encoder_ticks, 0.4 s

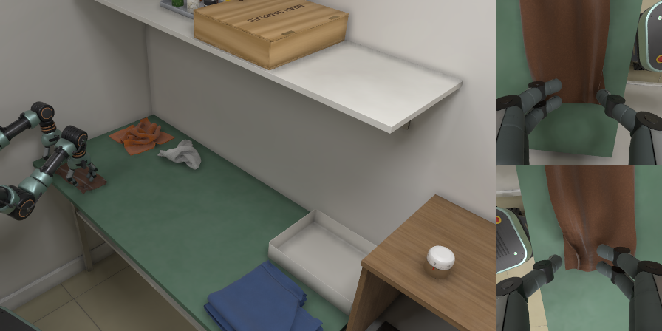R joints 30 -12 84 -3 -108 22, 580 -126 47, 10 14 -99, 95 -30 5, 42, tips 0 -30 146, 12 29 147, -12 29 147. L joints 46 -17 56 -4 -100 -3, 629 55 46, 2 -14 -99, -97 24 -6, 42, tips 0 30 146, 12 -29 147, -12 -29 147. Torso joints 662. Base. Camera -453 -1432 1243, 72 38 -58, 49 -87 4
2394,1912,3003,2014,818,2293,42,0,-30,146,12,29,147,-12,29,147,2570,1859,2684,2004,912,2011,42,0,30,146,12,-29,147,-12,-29,147,662,0,0,2048

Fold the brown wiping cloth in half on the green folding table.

2461,1943,2899,2047,817,2300,15,0,-18,145,12,19,146,-12,18,146,2593,1862,2645,2004,922,2021,11,0,15,146,12,-16,147,-12,-14,147,662,0,0,2048
